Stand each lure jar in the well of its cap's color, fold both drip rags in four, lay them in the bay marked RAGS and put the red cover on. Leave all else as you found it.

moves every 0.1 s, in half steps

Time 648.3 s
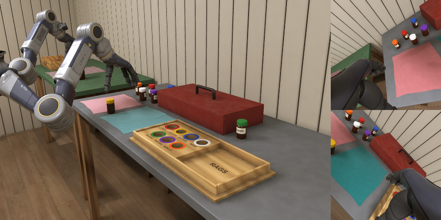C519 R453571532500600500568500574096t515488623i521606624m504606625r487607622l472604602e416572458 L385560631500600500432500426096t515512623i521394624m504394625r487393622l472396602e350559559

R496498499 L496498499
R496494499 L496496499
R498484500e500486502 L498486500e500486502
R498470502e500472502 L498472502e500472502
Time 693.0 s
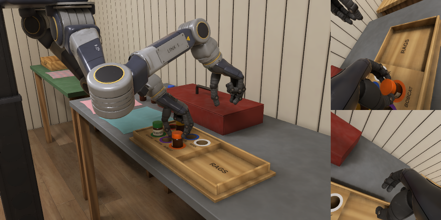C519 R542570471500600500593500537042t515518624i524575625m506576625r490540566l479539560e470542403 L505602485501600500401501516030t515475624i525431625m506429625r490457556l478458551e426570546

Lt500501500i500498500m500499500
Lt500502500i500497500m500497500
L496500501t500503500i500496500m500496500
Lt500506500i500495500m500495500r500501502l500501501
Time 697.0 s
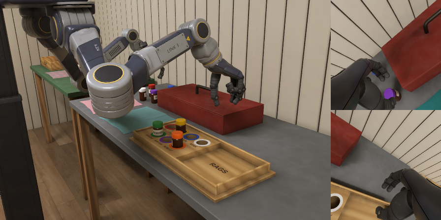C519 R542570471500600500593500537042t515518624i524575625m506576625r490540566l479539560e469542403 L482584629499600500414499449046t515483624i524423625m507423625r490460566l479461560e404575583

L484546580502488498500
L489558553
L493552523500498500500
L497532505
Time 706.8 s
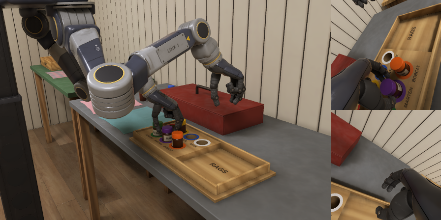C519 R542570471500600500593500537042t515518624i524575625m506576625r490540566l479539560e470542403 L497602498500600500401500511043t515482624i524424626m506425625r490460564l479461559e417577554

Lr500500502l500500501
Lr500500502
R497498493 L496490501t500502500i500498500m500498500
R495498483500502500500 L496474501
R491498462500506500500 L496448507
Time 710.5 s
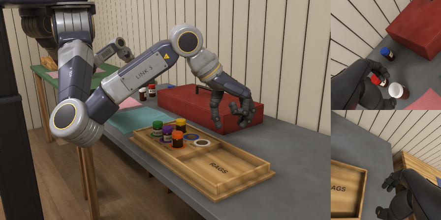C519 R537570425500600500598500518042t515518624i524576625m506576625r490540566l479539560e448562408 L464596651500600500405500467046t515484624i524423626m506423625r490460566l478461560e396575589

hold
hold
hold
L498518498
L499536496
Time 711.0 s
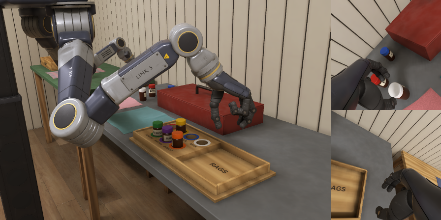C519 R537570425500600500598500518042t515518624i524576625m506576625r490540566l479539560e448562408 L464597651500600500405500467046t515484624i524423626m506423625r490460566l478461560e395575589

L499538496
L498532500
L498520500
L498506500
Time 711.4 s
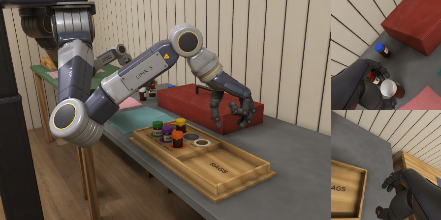C519 R537570425500600500598500518042t515518624i524576625m506576625r490540566l479539560e448562408 L464604651500600500405500468046t515484624i524423626m506423625r490460566l478461560e395577587

hold
Lt500495500i500505500m500504500
Lt500488500i500513500m500512500
Lt500488500m500512500
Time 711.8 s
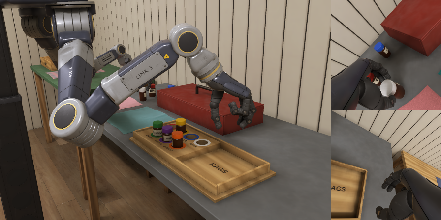C519 R537570425500600500598500518042t515518624i524576625m506576625r490540566l479539560e448562408 L464605651500600500405500468033t515478625i524430626m506430626r490460566l478461560e394577586

Lt500496499i499503499m500502499
Lt501487497i498504498m500503498r500500498l500499498
Lt502475492i498509497m500508496r500500497l501500497
Lt503470490i498514496m500513495l501499497
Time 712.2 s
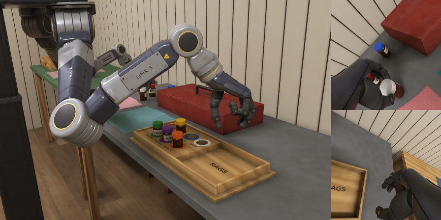C519 R537570425500600500598500518042t515518624i524576625m506576625r490540566l479539560e448562408 L464605651500600500405500467030t515475624i524430625m506430625r490460564l479461557e394577586

Lt503472491r500500497l501499497
Lt503471490i498517495m500516494r500500497
Ll500500498
Lr500500497l500500498
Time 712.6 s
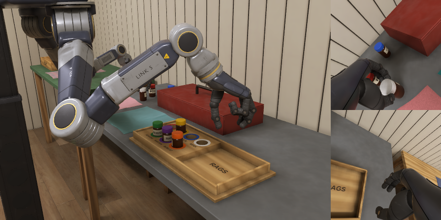C519 R537570425500600500598500518042t515518624i524575625m506576625r490540566l479539560e448562408 L464605651500600500405500467030t515475624i524431625m507430625r490460561l479460555e394577586

L498496500
L498482498m499515495r500499497l500499498
L502464492
L511450467500502500500
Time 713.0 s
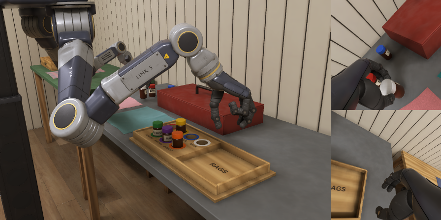C519 R537570425500600500598500518042t515518624i524575625m506576625r490540566l479539560e448562408 L465600649500600500405500468030t515475624i524431625m506430625r490459558l478459553e395576587

L521446439500506500500r500499498l500499498
L529460416500508500500
L536478405500508500500
L536486401500508500500i498516496r499498499
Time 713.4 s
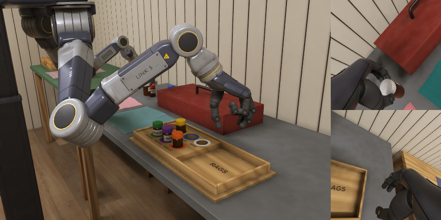C519 R537570425500600500598500518042t515518624i524575625m506576625r490540566l479539560e448562408 L472592630500600501404501473030t515475624i524431625m506430625r490458556l478458551e396579582

L537486399500508500500
L537488399498508500500
L536488401498508500500
L536486403500506500500
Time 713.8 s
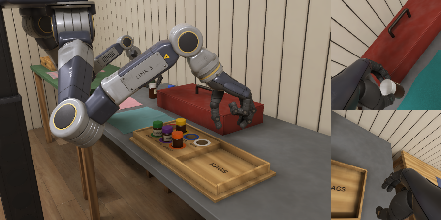C519 R537570425500600500598500518042t515518624i524576625m506576625r490540566l479539560e448562408 L481590608500600500402501479030t515475624i524431625m506431625r489457556l478458551e397581576

L538486402500508500500
L536488401498508500500
L536486401498508500500
L536486401500508500500
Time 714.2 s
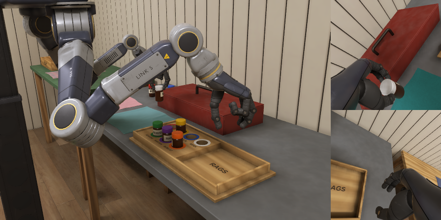C519 R537570425500600500598500518042t515518624i524576625m506576625r490540566l479539560e448562408 L489587586500600500401500484030t515475624i524431625m506431625r489457556l478458551e401581572

L536486401500508500500
L536486401500508500500
L536486401500508500500e536486495
L536486401498508500500e540482494
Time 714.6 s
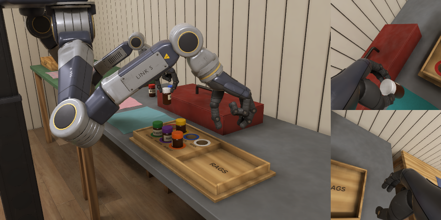C519 R537570425500600500598500518042t515518624i524576625m506576625r490540566l479539560e448562408 L498584563500600500400500490030t515475624i524431625m506431625r489457556l478458551e408578570

L536486403498508498500e543482488
L534488403500508498500
L534486401500508500500
L536486401498508500500
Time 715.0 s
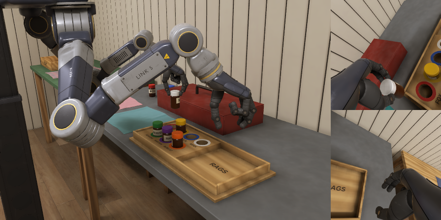C519 R537570425500600500598500518042t515518624i524576625m506576625r490540566l479539560e448562408 L507582541500600500400500497030t515475624i524431625m506431625r489457556l478458551e419574567

L536488401498508498500
L536490401500508498500
L536492401500508500500
L536496401498506500500
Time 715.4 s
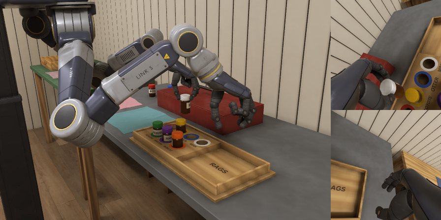C519 R537570425500600500598500518042t515518624i524576625m506576625r490540566l479539560e448562408 L516580519499600500400499502030t515475624i524431625m506431625r489457556l478458551e430566559

L534502401498506498500
L534510403500508498500
L535520407500508498500
L531538417498506498500
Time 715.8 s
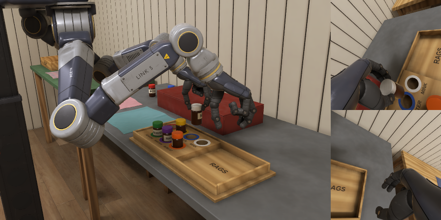C519 R537570425500600500598500518042t515518624i524576625m506576625r490540566l479539560e448562408 L524584497500600500400500508030t515475624i524431625m506431625r489457556l478458551e438558547

L524552431498506498500
L512550462
L502538488
L500520500
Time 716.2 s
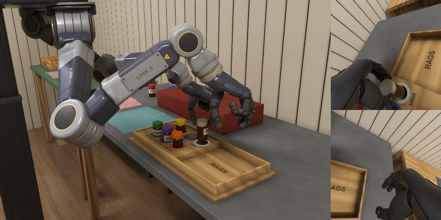C519 R537571425500600500598500518042t515518624i524576625m506576625r490540566l479539560e448562408 L527594490500600500400500510030t515475624i524431625m506431625r489457556l478458551e439556540

L498506502
hold
hold
hold
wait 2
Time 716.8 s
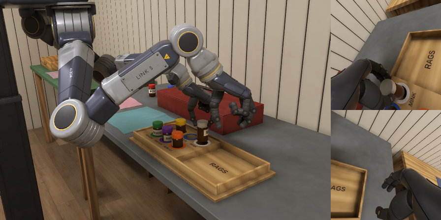C519 R537570425500600500598500518042t515518624i524576625m506576625r490540566l479539560e448562408 L527595490500600500400500510030t515475624i524431625m506431625r489457556l478458551e438556540

L495498503
hold
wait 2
L496498499
L496502499
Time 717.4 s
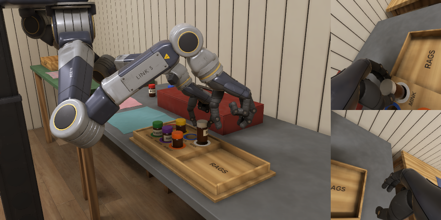C519 R537570425500600500598500518042t515518624i524576625m506576625r490540566l479539560e448562408 L527595490500600500400500510030t515475624i524431625m506431625r489457556l478458551e438556540

L498504500
L498508500
L496508499
L496508499
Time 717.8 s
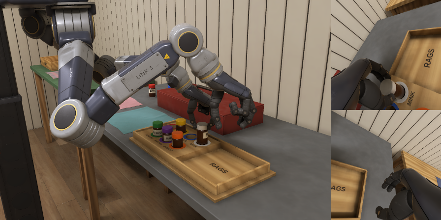C519 R537570425500600500598500518042t515518624i524576625m506576625r490540566l479539560e448562408 L527597490500600500400500510030t515475624i524431625m506431625r489457556l478458551e438557540

L498506500
L498506502
L498508502
L498508502
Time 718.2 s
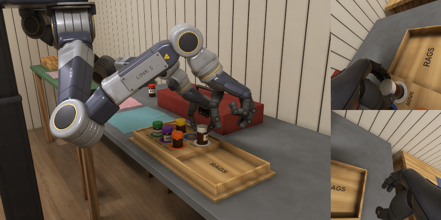C519 R537570425500600500598500518042t515518624i524576625m506576625r490540566l479539560e448562408 L527599490500600500400500510030t515475624i524431625m506431625r489457556l478458551e437557540

L496508501
L496508501
L498508502
L498506500
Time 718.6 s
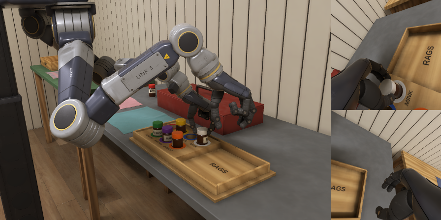C519 R537570425500600500598500518042t515518624i524575625m506576625r490540566l479539560e448562408 L527602490500600500400500510030t515475624i524431625m506431625r489457556l478458551e437558540

L498504502
L498500502
L496500501t501484496i499508498m500507498
Lt501500500i500501500m500501500
Lt500502500i500498500m500499500
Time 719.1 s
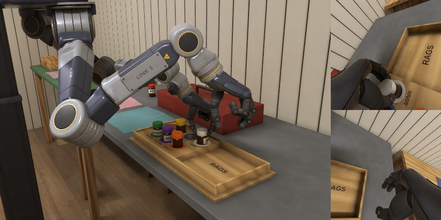C519 R537570425500600500598500518042t515518624i524575625m506576625r490540566l479539560e448562408 L527602490501600500400501510031t515476624i524430626m506430625r489457556l478458551e437558540

Lt500502500i500497500m500497500
Lt500503500i500496500m500496500
Lt500505500i500495500m500495500r500501502l500501501
Li500497500r501504504l501503503
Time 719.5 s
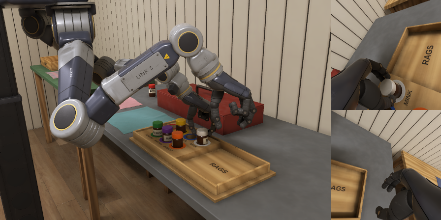C519 R537570425500600500598500518042t515518624i524576625m506576625r490540566l479539560e448562408 L527602490500600500400500510039t515480624i524426626m506426626r490457556l478458551e437558540

L498498502t500502500m500499500r500501505l500501504
Lr500501503l501501503
Lr500499505l501501506
hold
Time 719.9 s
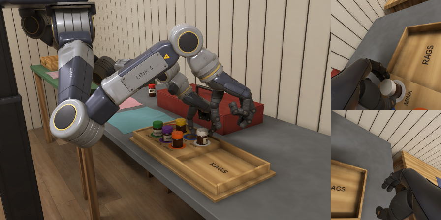C519 R537570425500600500598500518042t515518624i524576625m506576625r490540566l479539560e448562408 L527602490500600500400500510042t515482624i524425626m506425625r490459561l479461556e437558540

hold
L498480500t500502500i499498500m500498500r500500502
L498458502
L495430513r500501501
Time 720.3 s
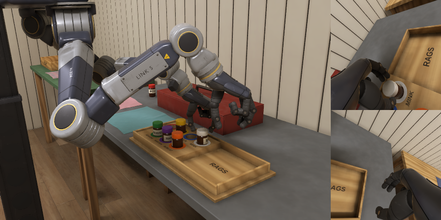C519 R537570425500600500598500518042t515518624i524576625m506576625r490540566l479539560e448562408 L527598490500600500400500510045t515483624i523423626m506423626r490459565l479461559e437557540

L492414531502498500500r500501501e516484524
L487430563502492500500
L483460593500484502500
L482482607500480502500
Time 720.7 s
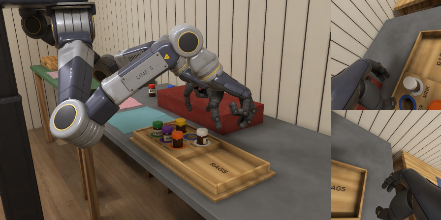C519 R537571425500600500598500518042t515518624i524576625m506576625r490540566l479539560e448562408 L525584503500600500400500503046t515484624i523423626m506423626r490460566l479461559e438558548

L484494611500482500500
L481498613500482500500
L481498613500482502500
L482498611502484502500
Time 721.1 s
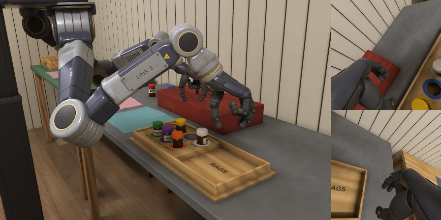C519 R537570425500600500598500518042t515518624i524576625m506576625r490540566l479539560e448562408 L522583527500600500401500489046t515484624i523423626m506423626r490460566l479461559e432564559

L482498611502484500500
L482498611500482500500
L482498611500482500500
L482498611500482500500
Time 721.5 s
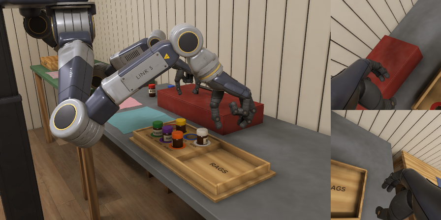C519 R537570425500600500598500518042t515518624i524576625m506576625r490540566l479539560e448562408 L518583552500600500403500476046t515484624i523423626m506423626r490460566l479461559e426568567

L482500611502482500500
L482500611502482500500
L482498611500482500500
L482498609500482500500
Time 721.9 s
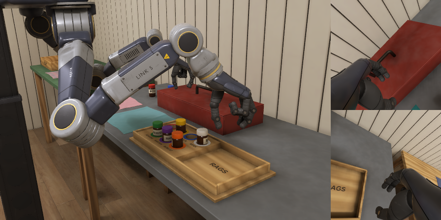C519 R537570425500600500598500518042t515518624i524576625m506576625r490540566l479539560e448562408 L514583577500600500407500463046t515484624i523423626m506423626r490460566l479461559e422570573

L482498609500482500500e489492534
L482498611500484500500
L481498613500484500500
L482500611502482500500
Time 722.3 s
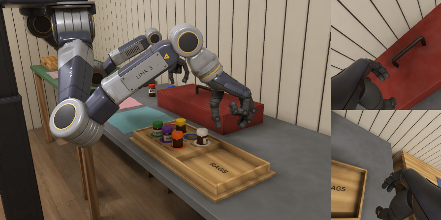C519 R537570425500600500598500518042t515518624i524575625m506576625r490540566l479539560e448562408 L511583601500600500413500451046t515484624i523423626m506423626r490460566l479461559e419568580

L482498609502482500500
L482498609500482500500
L482498611500482498500
L482498611502482498500
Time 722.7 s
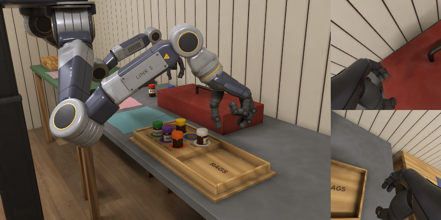C519 R537570425500600500598500518042t515518624i524576625m506576625r490540566l479539560e448562408 L507583626500600500420499440046t515484624i523423626m506423626r490460566l479461559e419564587

L482498611502482500500
L482502609500482500500
L483508605500484498500
L484532589502486498500
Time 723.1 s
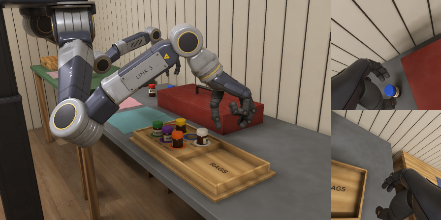C519 R537570425500600500598500518042t515518624i524576625m506576625r490540566l479539560e448562408 L504584650499600499429499430046t515484624i523423626m506423626r490460566l479461559e421556595

L486554569502488500500
L492556537
L498542510
L498524498
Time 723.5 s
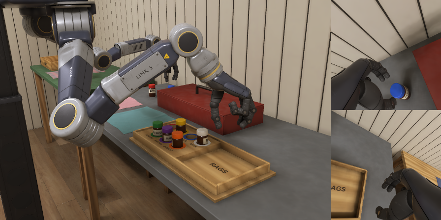C519 R537570425500600500598500518042t515518624i524576625m506576625r490540566l479539560e448562408 L503595660499600500433499426046t515484624i523423626m506423626r490460566l479461559e421554597

hold
hold
hold
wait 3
L498498498
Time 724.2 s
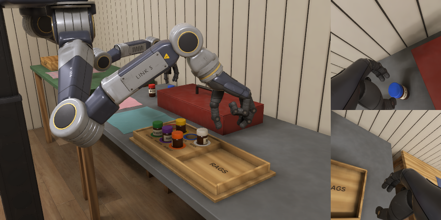C519 R537570425500600500598500518042t515518624i524576625m506576625r490540566l479539560e448562408 L503596659499600500433500426046t515484624i523423626m506423626r490460566l479461559e421555596

hold
L498500500
hold
hold
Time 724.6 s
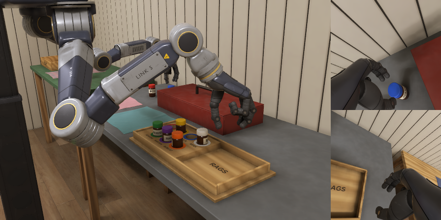C519 R537570425500600500598500518042t515518624i524576625m506576625r490540566l479539560e448562408 L503596659499600500433500426046t515484624i523423626m506423626r490460566l479461559e421555596

L498516500
L498534502
L498540502
L498532500
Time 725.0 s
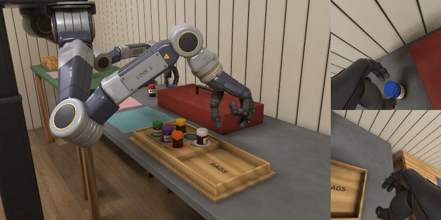C519 R537570425500600500598500518042t515518624i524575625m506576625r490540566l479539560e448562408 L503602659499600500433499426046t515484624i523423626m506423626r490460566l479461559e421555596

L496518499
hold
L498498500
Lt500496500i500505500m500505500
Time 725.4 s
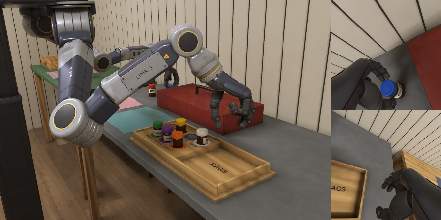C519 R537570425500600500598500518042t515518624i524576625m506576625r490540566l479539560e448562408 L503604659499600500433500426046t515484624i523423626m506423626r490460566l479461559e421556595

Lt500488500i500512500m500512500
Lt500488500i500512500m500512500
Lt500495499i500502499m500502499
L496500501t501486496i499504498m500503497r500500498l500499498
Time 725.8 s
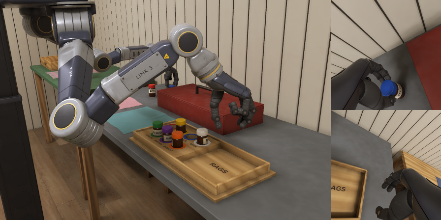C519 R537570425500600500598500518042t515518624i524575625m506576625r490540566l479539560e448562408 L503604659499600500433500426033t515478625i524430626m506430626r490460566l479461559e421555595

Lt503475492i499509497m500509495r500500497l500500497
Lt503471490i499514496m500513495l501500497
L498498500m499514495r500500497l501500497
Lt502472491i498517496m499516495r500500497
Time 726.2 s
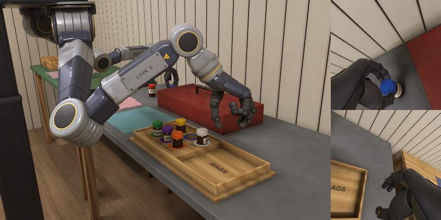C519 R537570425500600500598500518042t515518624i524576625m506576625r490540566l479539560e448562408 L503605659499600500433500426030t515474624i524430625m506430625r490460562l479461556e421556595

Ll500500498
Lr500500497l500500498
L498496500
L496480497t503471490m500514495r500499497l500499498
